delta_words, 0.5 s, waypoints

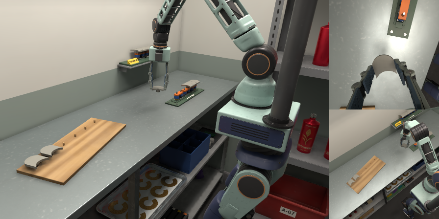R -8 406 1289, 0 100 -1, 100 0 -9, 55. Base. Camera 531, 2 38 92, 100 -6 0

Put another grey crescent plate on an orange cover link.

R right 124 down 1 away 158 tipaway 1 cw 24 close 11 B500500500
